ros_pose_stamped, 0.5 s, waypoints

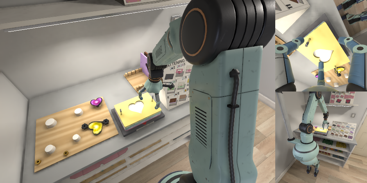R 428 -112 1004, 0 1 -100, -41 91 1, 99, tips 0 -57 146, 50 29 147, -50 29 147. Base. Head -27 46. Camera 41 173 1561, 62 -31 -72, -45 -89 0
pose: {position: {x: 0.4277, y: -0.1123, z: 1.0038}, orientation: {x: -0.209, y: 0.978, z: 0.006, w: 0.001}}
gripper: {position: 0.0992}
thumb: {thumb_x: 0.0000, thumb_y: -0.0575, thumb_z: 0.1463}
index: {index_x: 0.0500, index_y: 0.0289, index_z: 0.1465}
middle: {middle_x: -0.0499, middle_y: 0.0287, middle_z: 0.1466}
base: {forward: 0.0000, left: 0.0000, turn_left: 0.000}
head: {pan: -0.469, tilt: 0.806}

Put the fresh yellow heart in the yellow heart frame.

pose: {position: {x: 0.4459, y: 0.0000, z: 1.0445}, orientation: {x: 0.008, y: 1.000, z: -0.012, w: -0.010}}
gripper: {position: 0.0987}
thumb: {thumb_x: 0.0000, thumb_y: -0.0581, thumb_z: 0.1463}
index: {index_x: 0.0500, index_y: 0.0287, index_z: 0.1467}
middle: {middle_x: -0.0495, middle_y: 0.0286, middle_z: 0.1466}
head: {pan: -0.469, tilt: 0.808}
